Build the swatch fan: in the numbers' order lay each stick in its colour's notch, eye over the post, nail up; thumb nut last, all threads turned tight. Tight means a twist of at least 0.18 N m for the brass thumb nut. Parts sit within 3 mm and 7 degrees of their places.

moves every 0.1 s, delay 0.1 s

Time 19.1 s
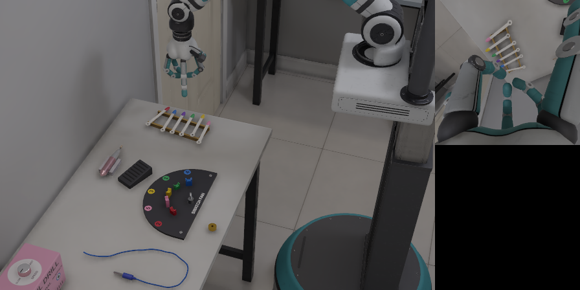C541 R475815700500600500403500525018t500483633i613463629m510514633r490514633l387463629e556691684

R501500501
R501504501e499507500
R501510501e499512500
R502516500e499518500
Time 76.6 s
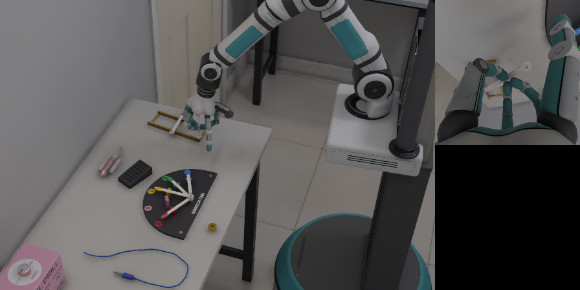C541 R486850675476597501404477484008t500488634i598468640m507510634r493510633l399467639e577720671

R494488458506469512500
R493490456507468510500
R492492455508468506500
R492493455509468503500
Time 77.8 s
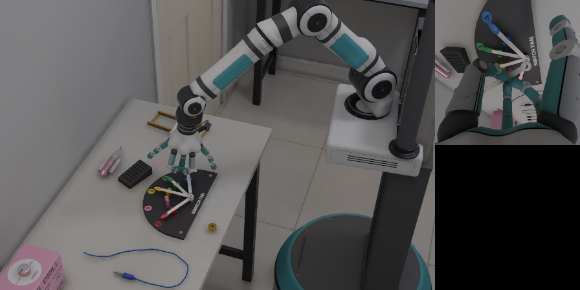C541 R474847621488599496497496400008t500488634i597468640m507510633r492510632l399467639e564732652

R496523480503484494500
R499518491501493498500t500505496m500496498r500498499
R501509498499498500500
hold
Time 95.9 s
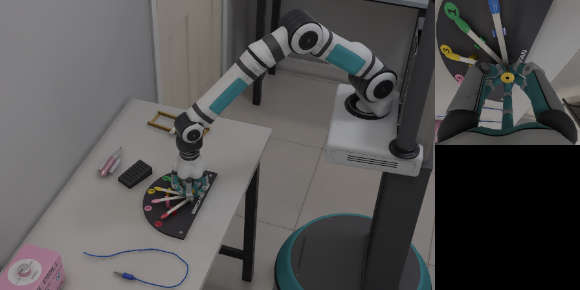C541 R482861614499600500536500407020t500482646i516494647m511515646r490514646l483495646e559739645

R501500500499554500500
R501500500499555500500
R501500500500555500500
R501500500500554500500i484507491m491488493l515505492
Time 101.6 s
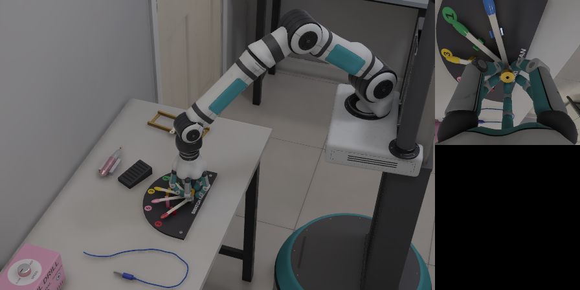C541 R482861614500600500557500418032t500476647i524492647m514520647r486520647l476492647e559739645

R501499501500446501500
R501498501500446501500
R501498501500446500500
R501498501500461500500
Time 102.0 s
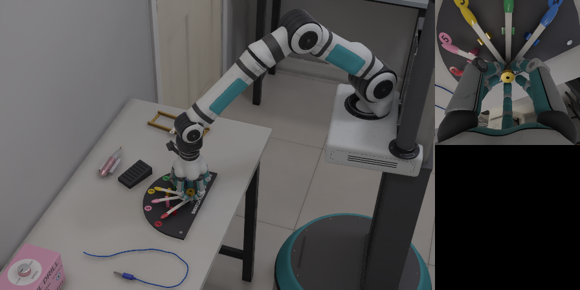C541 R482861614499600500600501493032t500476647i524492647m514520647r486520647l476492647e559739645

R501499500500483500500
hold
hold
R501499501499502500500t500501500i498501500m499499500r501499500l501500500
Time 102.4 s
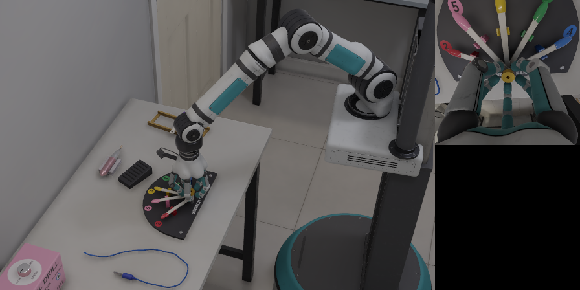C541 R482861614500600500598500518032t500476647i524492647m514520647r486520647l476492647e559739645

R501499501499503500500t500504500i495502500m497496500r503496500l505501500
R501499501500505500500t500505500i494502500r503495500l505502500
R501499501500508500500t500505500i494502500m497495500r503495500l506502500
R501499501500516500500t500505500i494502500m497495500r503495500l506502500
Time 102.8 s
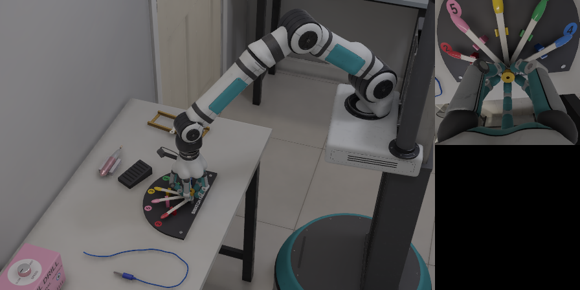C541 R482861614500600500599500513024t500480647i519494648m512517647r488516647l480494647e559739645

R501499501500525500500t500505500i498501499m499499500l506502500
R502499500500537500500t500502498i494502496m497496497r503496497l505501497
R502499500500548500500t500506496i488504493m493491493r507491493l510503493
R502499500500553500500t500510494i483506491m489487491r509487491l515504491
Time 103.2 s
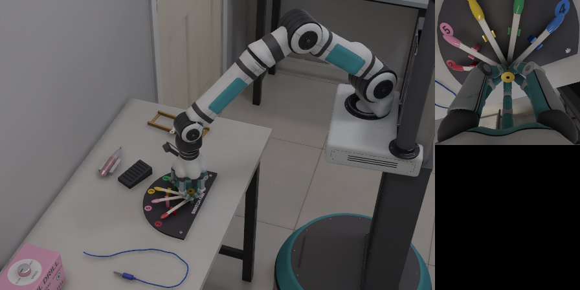C541 R482861614500600500598500478021t500482648i519494648m512516648r489515648l482494648e559739645

R501499500500554500500t500511494i483507490m489488491r509487491l516505490
R501498501500555500500l516505491
R501498501500555500500i483506491
R501498500500555500500
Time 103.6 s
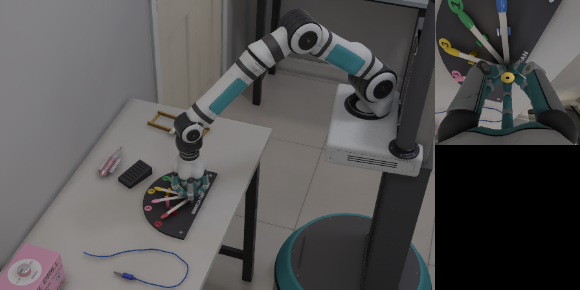C541 R482861614500600500553500415019t500483646i517494647m511514646r490514646l483494647e559739645

R501498500499555500500
R501498500499554500500
R501498500500554500500
R501498500500555500500
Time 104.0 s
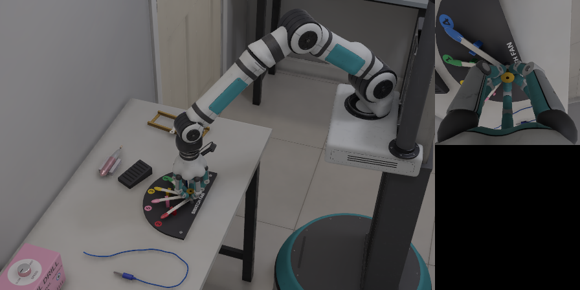C541 R482862614500600500467500406019t500483646i517494647m511514646r490514646l483494647e559739645

R501498500500555500500
R501498500499554500500
R501498500499554500500
R501498500500555500500
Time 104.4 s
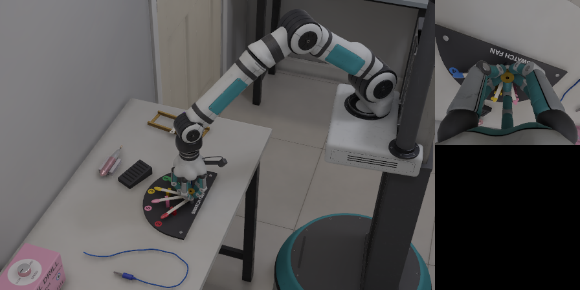C541 R482862614500600500414500449019t500483646i517494647m511514646r489514646l483494647e559739645

R501498500500555500500
R501498500500555500500
R501498500500555501500i484504491
R501498500500554501500
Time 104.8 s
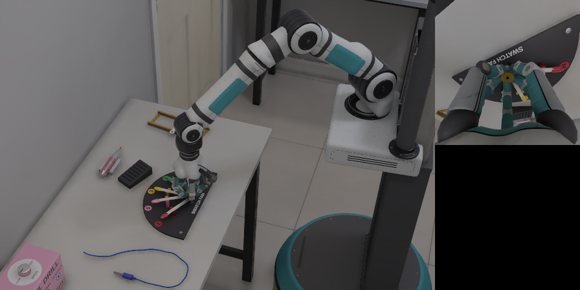C541 R482862614500600500404500527019t500483646i517495647m511514646r489514647l483494647e559739645

R501498500499554500500
R501498500499555500500
R501498500500555500500
R501498500500554500500
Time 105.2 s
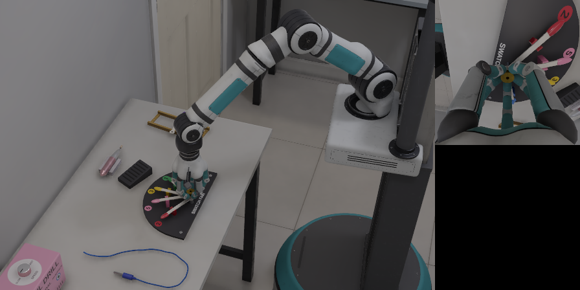C541 R482862614500600500452500588019t500483646i517494647m511514646r489514647l483494647e559739645

R501498500500554500500
R501498501499555501500
R501499500500555501500m489489492
R501498500500555500500
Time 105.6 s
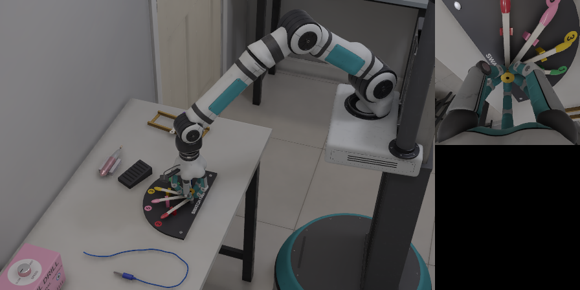C541 R482862614500600500529500596019t500483646i517494647m511514646r490514647l483494647e559739645

R501498500500551500500
R501499501499532500500
R501498500499512500500
R501498500500502500500
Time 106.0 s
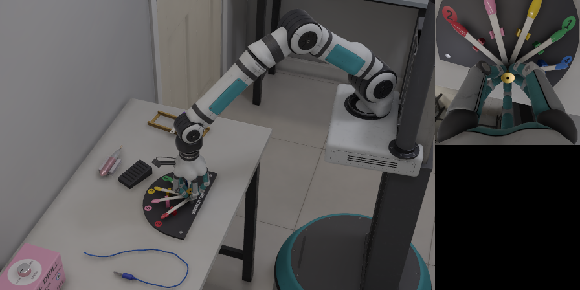C541 R482862614500600500582500557019t500483646i517495647m511514647r490514647l483494647e559739645

hold
hold
Rt500508496i487503493m492492494r507490494l512504493
R501498500500498500500t500503499i495501498m497497498r503497498l504501498
R501498500500496500500t500499500i501500500m500501500r500501500l499500500
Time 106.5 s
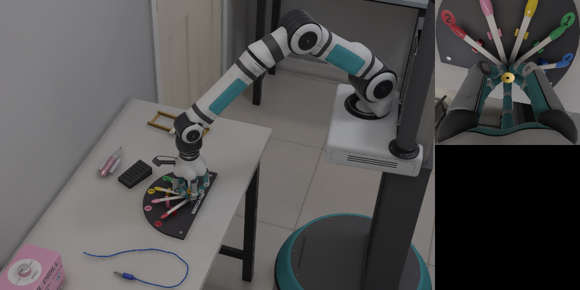C541 R482862614500600500584500555019t500483646i517494647m511515647r490514647l483495647e559739645

R501499501500494500500
R501499501499490500500t500499500m500500499r500500499l499500500
R501499501499484500500t500499500i500499500r500500499
R501499501500474501500t500497500i502498500m502502500r498502500l497499500
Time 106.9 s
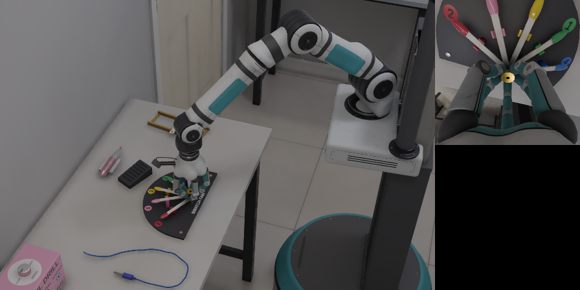C541 R482862614500600500578500562023t500481646i519495648m512516647r489516647l481494647e559739645

R502499501500464501500t500495500i506497499m503504500r497505500l496498500
R502499501500455500500i505498499r497505500
R501499501500450500500i503499499m501502500r498503500
R501499500500447500500t500499500r500501500
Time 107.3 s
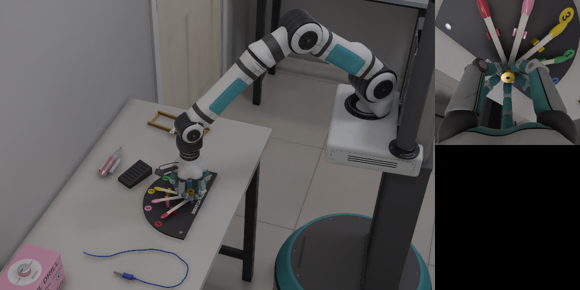C541 R482862614500600500530500595033t500477646i524492647m514520647r485520647l478492647e559739645

R501498500500446500500r500499500
R501498501500446500500
R501499501500446501500i499500500r500499500
R501499501500446501500
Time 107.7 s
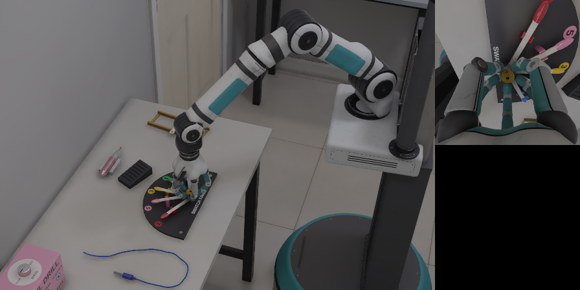C541 R482861614500600500453500589033t500476646i524492646m514520647r485520647l477492647e559739645

R501499501500446500500
R501499501500446500500
R501499501500446500500
R501498500500446500500
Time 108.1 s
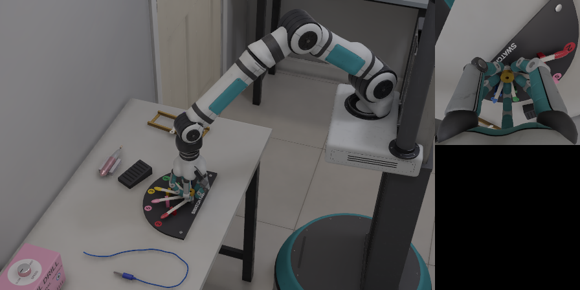C541 R482862614500600499404500529033t500476646i523492646m514520647r485520647l477492647e559739645

R501499500500446500500
R501499500500446501500
R501499501500446501500
R502498501500446500500
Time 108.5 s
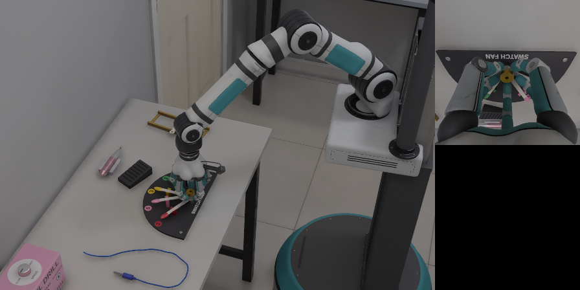C541 R482862614500600499412499452033t500476646i523492646m514520647r485520647l477492647e559739645

R501499501501446500500
R501499501500446501500
R501499500500446500500
R501498501500446500500
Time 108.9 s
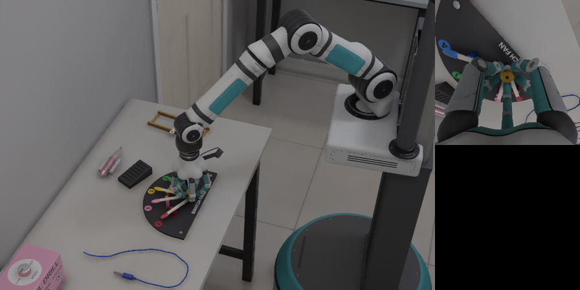C541 R482862614500600499473499404033t500476646i523492646m514520647r485520647l477492647e559739645

R501499500500446500500
R501499501500446501500
R501499501500446501500
R502498501500446500500
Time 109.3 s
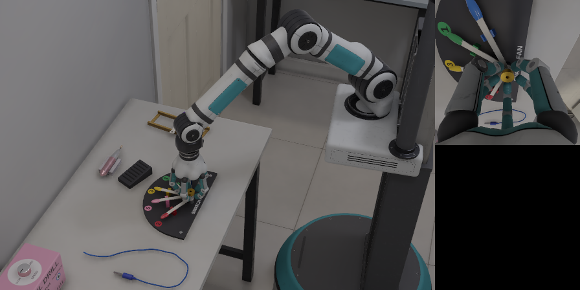C541 R482862614500600500540500409033t500476646i523492646m514520647r485520647l477492647e559739645

R501499500500446500500
R501499500500446501500
R501499501500446501500
R501498501500446500500
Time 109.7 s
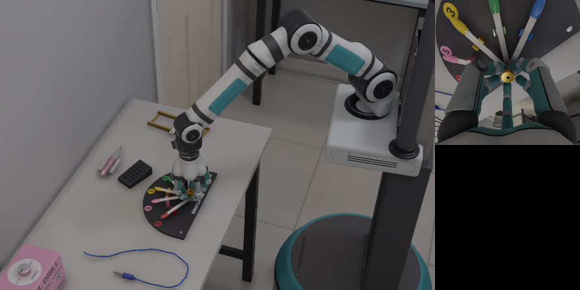C541 R482862614500600500594500465033t500476646i523492646m514520647r485520647l477492647e559739645

R501499501500461500500
R501499501500483500500
hold
hold
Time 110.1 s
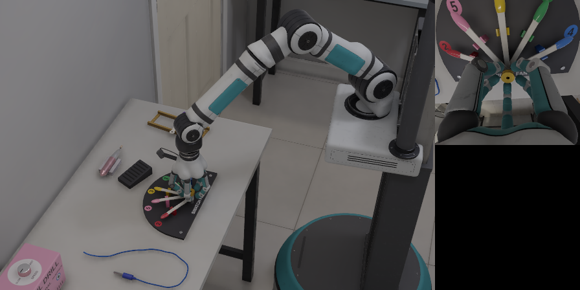C541 R482862614500600500598500519033t500476646i523492646m514520647r485520647l477492647e559739645

R501499500500502501500r501499500l502501499
R501499500500503501500t500504500i497501500m498497500r503497500l505502499
R502499501500505500500t500505500i496502500m497496500r503496500l506502500
R501498501500508500500t500505500i496502500m497496500r503496500
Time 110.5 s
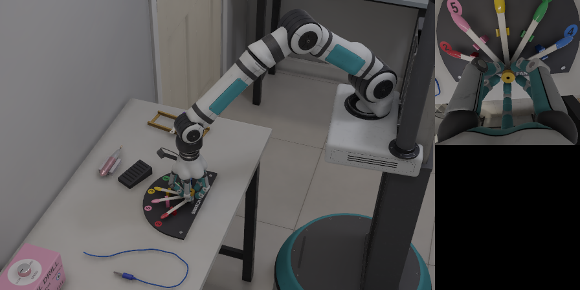C541 R482862614499600500599501517031t500477647i523492646m514519647r486519647l479493647e559739645

R501498501500516500500t500505500i495502500m497496500r503496500l505502500
R501499500500525500500t500505500i495501500m497496500r503495500l506502500
R501499501500537500500t500501499i499501499m499499499r501498499l503501499
R502499501500548500500t500504497i493503496m495494496r505494495l508502495
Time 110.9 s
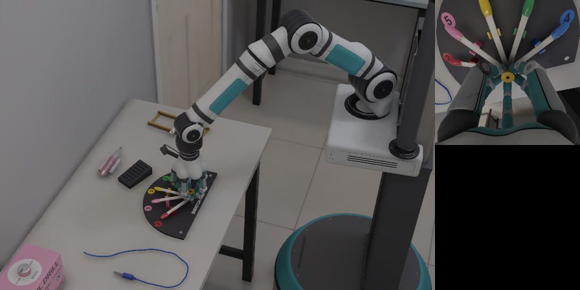C541 R482861614500600500599500487022t500482647i519494648m512516648r489515648l483495648e559739645

R502500501499554500500t500509495i487505492m492489492r508489492l513503491
R501499501499555500500t500511494i485506491m490487491r510487491l517504490
R501498501500555500500r509488492l516504491
R501498500500554500500
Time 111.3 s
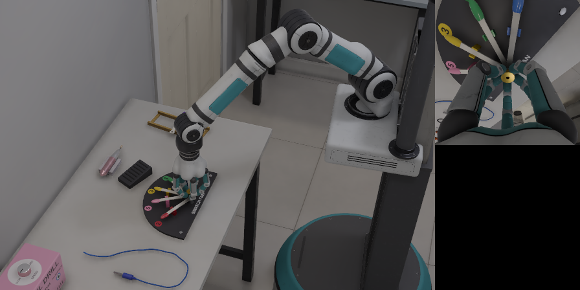C541 R482862614500600499561500421019t500483646i518494646m511514646r489514646l484495647e559739645

R502498500500554500500m491488492
R502498500499555500500
R501498500499555500500
R501498500500555500500
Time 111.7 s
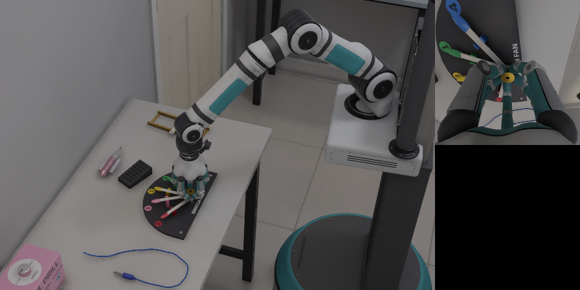C541 R482862614499600500496500400019t500483646i518494646m511514646r489514646l484495647e559739645

R501498500500555500500
R501498500499555500500
R501498500499554500500
R501498500500554500500
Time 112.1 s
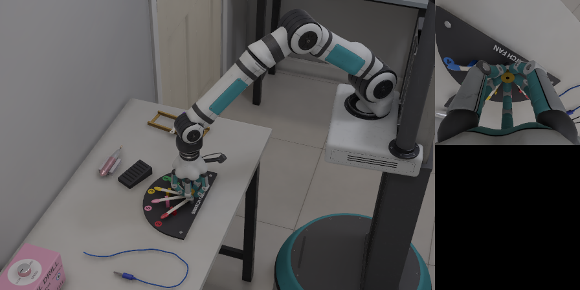C541 R482862614499600500425500433019t500483646i518494646m511514646r489514646l484495647e559739645

R501498500500555500500
R501498500499555500500m491489492r510489492l516502491
R501498500499555500500
R501498500499555500500
